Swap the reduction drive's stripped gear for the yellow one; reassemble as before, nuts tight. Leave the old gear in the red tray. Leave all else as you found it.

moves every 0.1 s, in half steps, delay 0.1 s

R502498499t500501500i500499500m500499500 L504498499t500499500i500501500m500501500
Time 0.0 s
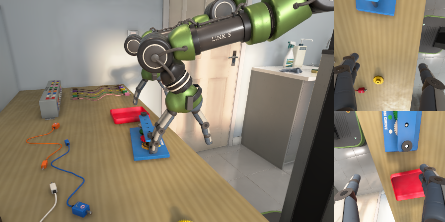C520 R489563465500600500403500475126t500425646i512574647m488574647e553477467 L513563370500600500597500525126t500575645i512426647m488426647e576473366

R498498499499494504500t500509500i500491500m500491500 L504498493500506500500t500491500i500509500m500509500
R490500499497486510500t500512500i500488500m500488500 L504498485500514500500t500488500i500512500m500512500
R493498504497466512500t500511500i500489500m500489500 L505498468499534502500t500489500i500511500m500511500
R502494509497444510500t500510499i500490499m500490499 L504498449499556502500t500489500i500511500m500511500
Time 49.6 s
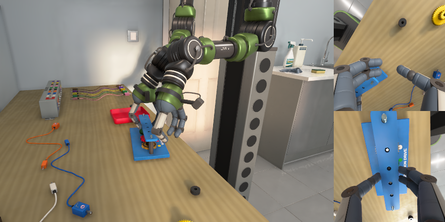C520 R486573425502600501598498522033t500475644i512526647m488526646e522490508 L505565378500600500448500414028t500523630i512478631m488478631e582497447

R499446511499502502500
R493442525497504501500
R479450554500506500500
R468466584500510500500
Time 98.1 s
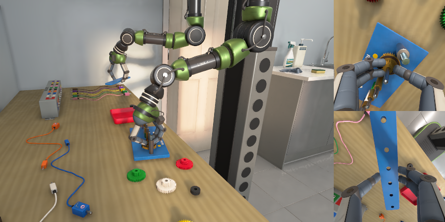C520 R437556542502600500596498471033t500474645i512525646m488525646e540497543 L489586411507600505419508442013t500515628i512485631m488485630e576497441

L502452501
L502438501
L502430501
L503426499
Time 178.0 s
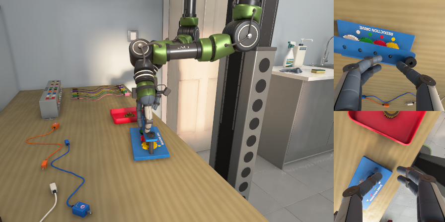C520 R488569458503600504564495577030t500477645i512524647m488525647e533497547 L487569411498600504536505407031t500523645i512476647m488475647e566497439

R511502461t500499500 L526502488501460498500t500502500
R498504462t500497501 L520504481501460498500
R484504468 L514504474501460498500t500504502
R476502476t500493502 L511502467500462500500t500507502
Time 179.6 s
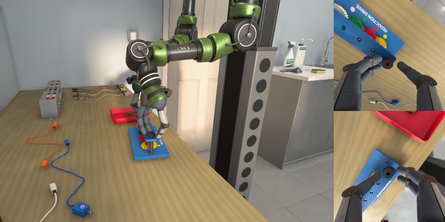C520 R481570449503600504558495581034t500474646i512524647m488525647e528497536 L492570400496600503574505433033t500526645i512476647m488475647e562496437

L499500502
R502500501
R502500501 L501500503
hold
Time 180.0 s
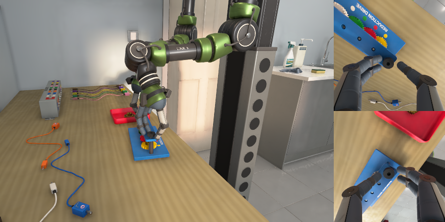C520 R481570449503600504558495581033t500474646i512524647m488525647e528497536 L492570400496600503574505433033t500526645i512476647m488475647e562496437

hold
hold
R502492501 L500492500
R501484503 L502484501
R501478503 L502476501
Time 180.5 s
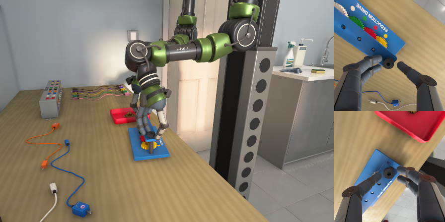C520 R480569448503600504558495581033t500474646i512524647m488525647e528497536 L492570400496600503574505433033t500526645i512476647m488475647e562496437

R501478503 L504476502
R502484501 L502482501
R502490501
hold
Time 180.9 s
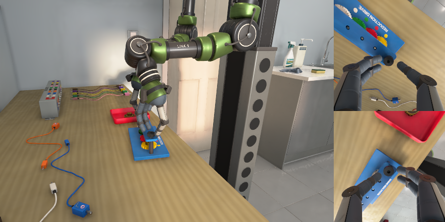C520 R480567449503600504558495581033t500474646i512524647m488525647e528497537 L492566400496600503574505433033t500526645i512476647m488475647e562496437

hold
L501498503
hold
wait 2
R504498502 L504498502
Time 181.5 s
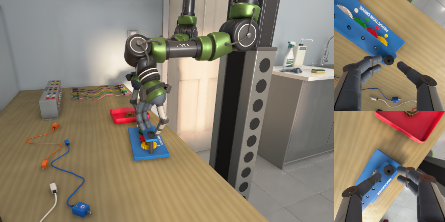C520 R480566449503600504558495581033t500474646i512524647m488525647e528497537 L492566400496600503574505433033t500526645i512476647m488475647e562496437

L505498503
hold
hold
hold
hold
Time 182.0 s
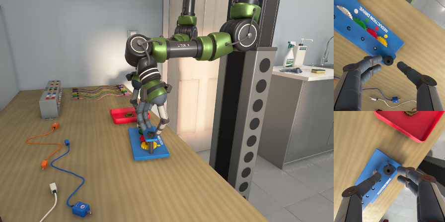C520 R481566449503600504558495581033t500474646i512524647m488525647e528497537 L492566400496600503574505433033t500526645i512476647m488475647e563496437

R497504503500502500500 L501506503
R491510505500504500500 L500514504
R491516505 L500518504
R495520502 L500518504
L501512503
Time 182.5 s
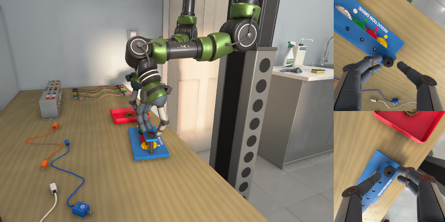C520 R479568449503600504559495580033t500474646i512524647m488525647e528497536 L492568401496600503574505433033t500526645i512476647m488475647e562496437

L501508503
hold
hold
R501500503
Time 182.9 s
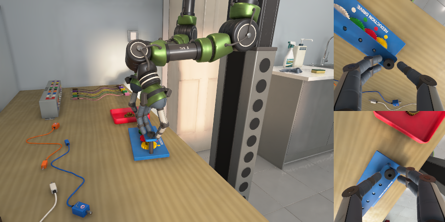C520 R479569449503600504559495580033t500474646i512524647m488525647e528497536 L492570401496600503574505433033t500526645i512476647m488475647e562496437

hold
R501500503500502500500 L500498500
R502500501500508500500 L487498494500502500500
R500500500500514500500 L475500488500504500500
R500500500500514500500 L461500489
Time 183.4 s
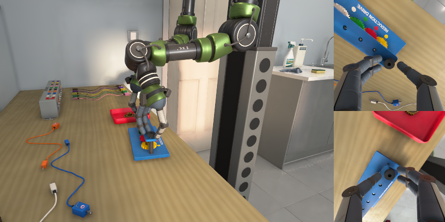C520 R479570449503600504562495579033t500474646i512524647m488525647e528497536 L491570400496600503573505432033t500526645i512476647m488475647e560496436

R500500500 L459500494
L467498509
L481498522
L488496532
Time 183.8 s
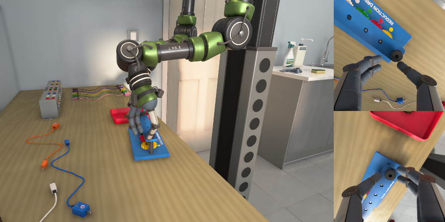C520 R479570449503600504565495576033t500474646i512524647m488525647e527497536 L485570400496600503573505432033t500526645i512476647m488475647e556495435

L487494534
L488494536
L492496540
L508498544t500497499
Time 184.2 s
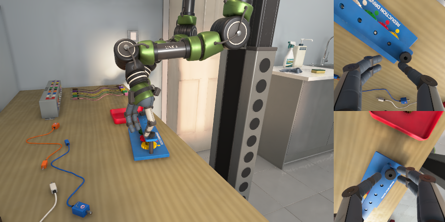C520 R479570448503600504565495576033t500474646i512524647m488525647e528497536 L482569404496600503572505431034t500527646i512476647m488475647e554495435

R505498503 L523498541
R522498499 L533498529
R540500494 L540502514
R553500500 L539504496t500502501
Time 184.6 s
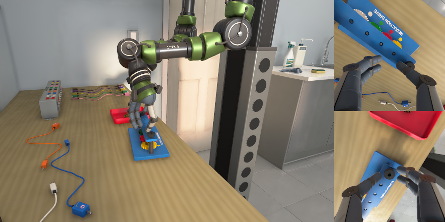C520 R481570449503600504565495576033t500474646i512524647m488525647e528497536 L486569410496600503572505431030t500523645i512476647m488475647e558496437

R554502507 L535506486
R531500514 L529504476t500505502
R504500515 L519504469t500508502
R481500509 L508502464t500511503
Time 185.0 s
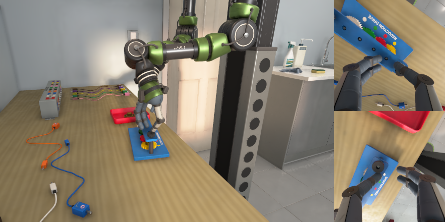C520 R487570450503600504565495576033t500474646i512524647m488525647e529497539 L490569409497600504573505431025t500517644i512476647m488475647e561496438

R470500504 L494502460t500513503
R464500506 L482502463t500509502
R463502514t500501500 L472502474
R468502527 L468498487t500501500
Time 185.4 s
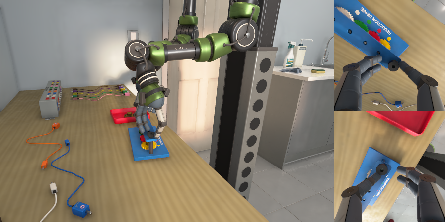C520 R483570450503600504564495576035t500472646i512524647m488525647e529497538 L489570402496600504573505432038t500531647i512476647m488475647e559496436

R479500536t500503499 L469496501t500496499
R492498540 L473494512t500495499
R506498540t500505499 L477494520t500494499
R519498535 L482496529t500492498
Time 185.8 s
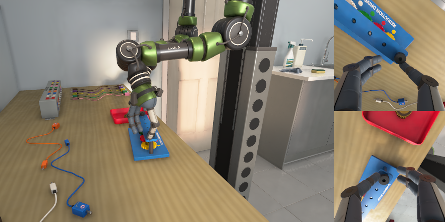C520 R479570454503600504565495576037t500471646i512524647m488525647e530497540 L484570402496600503573505431039t500531647i512476647m488475647e556495435

R530498531t500507499 L489496539t500491498
R540498523t500508499 L502496543t500491498
R549496509t500509498 L517498543
R546496491 L530498530
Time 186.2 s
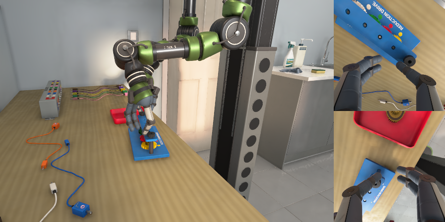C520 R483570459503600504565495575031t500476645i512524647m488525647e532497545 L482569407496600503572505431030t500523645i512476647m488475647e554495436

R535498472t500501500 L537500515t500502500
R517502464t500497501 L537502497t500503501
R501502459t500496501 L532502488t500503501
R490502465 L527504480t500504501
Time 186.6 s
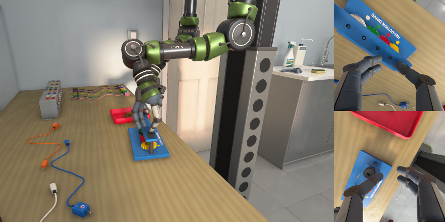C520 R488570454503600504565495576028t500479645i512524647m488525647e531497543 L488569410496600504573505431027t500520644i512476647m488475647e560496438

R479502470t500494501 L522502473t500507502
R470500479t500491502 L512502466t500510502
R461500489t500488503 L499502460t500512503
R456500500t500486503 L485502462t500510502
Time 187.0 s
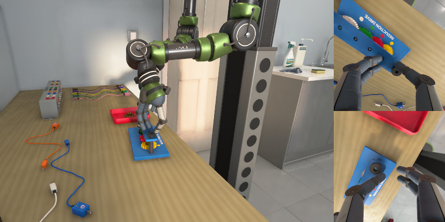C520 R487569451504600504565495576024t500483643i512524647m488525647e530497540 L492569407496600503573505432031t500524645i512476647m488475647e562496438

R457502513t500485503 L475502473
R463504531t500490502 L469500486t500499500
R480500539 L468496498t500496499
R499498541t500502500 L473496510t500495499
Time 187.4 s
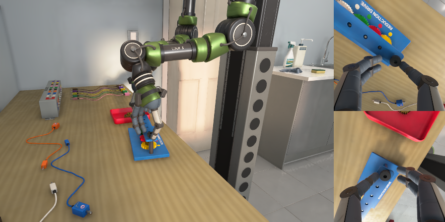C520 R479570453504600504565494576040t500467647i512524647m488525647e529497539 L486570401497600504573505432038t500531647i512476647m488475647e557496436

R514498537t500506499 L476494518t500494499
R521496530t500507499 L481496527t500492498
R530498525t500509498 L486498535t500491498
R541498517t500511498 L498498543t500490498
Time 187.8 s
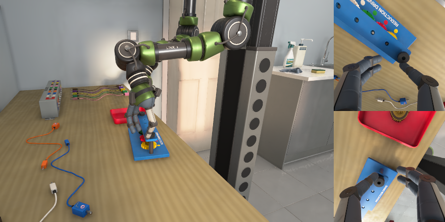C520 R481570458503600504565495576041t500467647i512524647m488525647e532497544 L482570404496600503572505431034t500527646i512476647m488475647e554495436

R549498503t500512497 L513498543
R548498482t500510498 L526496534t500498500
R533498467 L535498519t500502500
R514500460t500498501 L537502502t500503501
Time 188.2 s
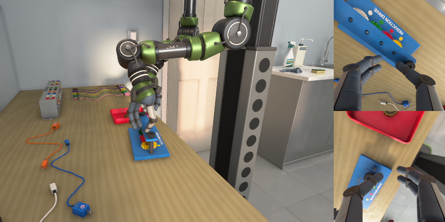C520 R488570457503600504565495576028t500479644i512524647m488525647e532497545 L485569410496600503573505431030t500522645i512476647m488475647e557496437

R497502459t500496501 L533502491t500503501
R484502468t500495501 L529502480t500505501
R474500475 L525502474t500507502
R467498485t500491502 L515502467t500510502
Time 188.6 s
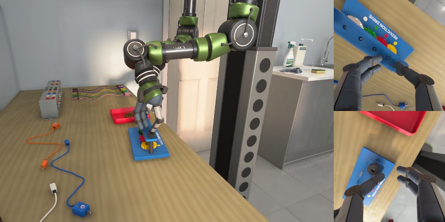C520 R487570452504600504565494576024t500483643i512524647m488525647e530497540 L490570409496600504573505432025t500518644i512476647m488475647e562496438

R459498490t500488503 L505502460500494500500t500512503
R454500490499492502500t500486503 L501504459500460500500t500511502
R452502489499486502500t500487502 L504504462500428500500
R465506495t500492501 L507502475500428500500t500499500
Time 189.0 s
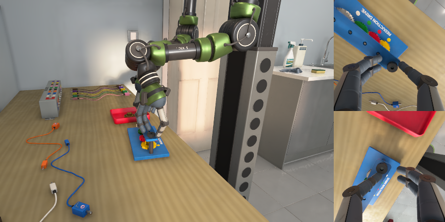C520 R482570449503600504562495578037t500471646i512524647m488525647e528497537 L491570402495600503583506444038t500531646i512476647m488475647e560496436

R481500498500492500500t500499500 Lt500496499
Rt500504500 Lt500495499
R505496503t500506499
hold
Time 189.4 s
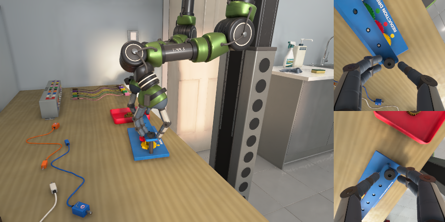C520 R479570449503600504559495580036t500472646i512524647m488525647e527497536 L492570401495600502592506462034t500526645i512476647m488475647e558496435

hold
hold
hold
R499500502
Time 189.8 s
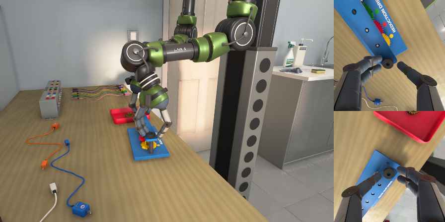C520 R479570449503600504559495580033t500474645i512524647m488525647e527497536 L492570401495600502592506462033t500526645i512476647m488475647e558496435

R499500502 L499498502
hold
hold
hold
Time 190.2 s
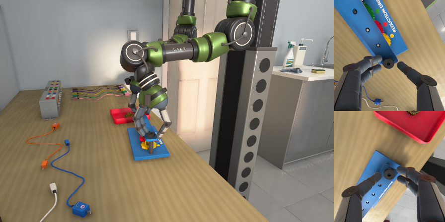C520 R479570449503600504559495580033t500474645i512524647m488525647e527497536 L492570401495600502592506462033t500526645i512476647m488475647e558496435

R498498499500508500500 L499500502500540500500
R494496504500514500500 L497500501500574500500
R489496519500514500500 L490498498498574499500
R486496540 L479496493498550499500
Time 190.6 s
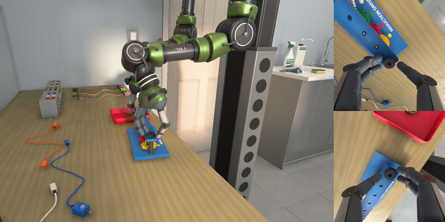C520 R478570449503600504563495577033t500474645i512524647m488525647e527497535 L491570400496600504579506439033t500526645i512476647m488475647e560496436

R494496557 L468496492
R506498562 L465496495
R529498557 L471498506
R547498546 L480498519
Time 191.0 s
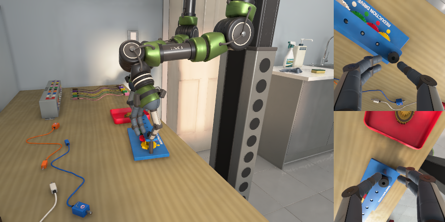C520 R478570458504600504565495576033t500474645i512524647m488525647e531497542 L486570399496600504572505431033t500526645i512476647m488475647e556495435

R562498522 L485498528
R564498499 L484498530
R545498479 L483498532
R521500470 L488498536
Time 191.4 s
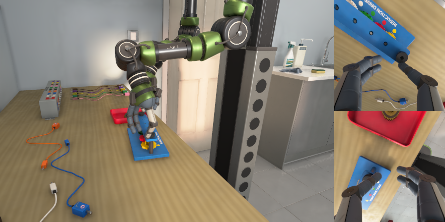C520 R487569459503600504564495576033t500474645i512524647m488525647e533497547 L483570403496600503572505431035t500528646i512476647m488475647e554495435

R503500466 L499498541t500496500
R496500465 L514500542
R494498466 L529500533t500498500
R488498468 L537500519
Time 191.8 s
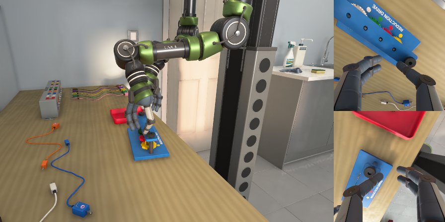C520 R487570455504600504565494576028t500479644i512524647m488525647e532497544 L483570408496600503572505431031t500523645i512476647m488475647e554495436

R480498471t500494502 L539500502t500501500
R473500478t500492502 L535502490t500502500
R466500487t500489503 L529502480t500504500
R461500498t500487503 L522502473t500507501
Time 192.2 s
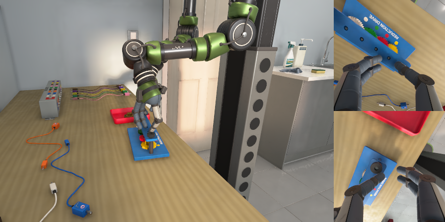C520 R485569450504600504564495576029t500479645i512524647m488525647e529497538 L489570409496600504572505431025t500518644i512476647m488475647e561496438

R459502499499494502500t500489502 L509500467t500510502
R463506494500488500500 L498500462499492502500t500512503
R472502489500488500500 L500500458499460502500t500511503
Rt500505499 L503502460499428502500t500505501
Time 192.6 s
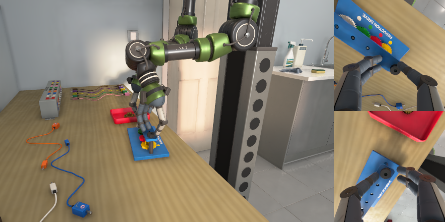C520 R479570449503600504561495579039t500468647i512524647m488525647e528497536 L491570405496600504576505435037t500530646i512476647m488475647e561496437

R494500495t500506499 L509502471500430500500
L511500485498452499500t500497499
Lt500495499
hold
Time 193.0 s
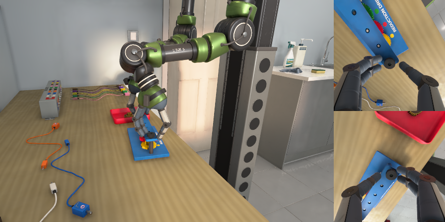C520 R478570448503600504560494580034t500473646i512524647m488525647e527497535 L491571401495600502592505460037t500530646i512476647m488475647e558496435

Rt500501500
hold
Rt500504500i500495500m500496500 Lt500496500i500504500m500504500
Rt500505500m500495500 Lt500495500i500505500m500505500
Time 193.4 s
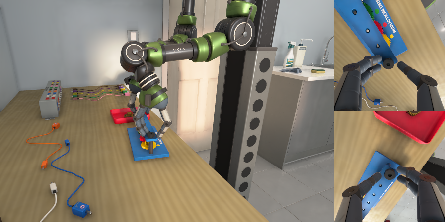C520 R478570449503600504560495580033t500474646i512524647m488525647e527497535 L492570401495600502592505462033t500526645i512476647m488475647e558496435

Rt500505500i500495500m500495500 Lt500495500i500505500m500505500
Rt500505500i500495500m500495500 L501498503t500495500i500505500m500505500
Rt500505500i500495500m500495500 Lt500495500i500505500m500505500
Rt500505500i500495500m500495500 Lt500495500i500505500m500505500
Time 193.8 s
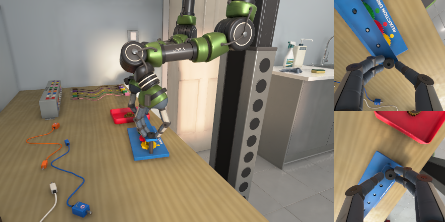C520 R478570449503600504560495580020t500481646i512518647m488518647e527497535 L492570401496600502592505462020t500519645i512482647m488482647e558496435

Rt500503500i500499500m500495500 Lt500498500i500505500m500505500
Rt500506497i500495498m500496498 Lt500499500i500501500m500501500
Rt500516493i500487495m500488495 Lt500489496i500508497m500508497
Rt500525487i500480491m500481491 Lt500479490i500516493m500515493
R502498501500506500500t500526487i500479491m500479491 L502500501500504500500t500472485i500521490m500520490
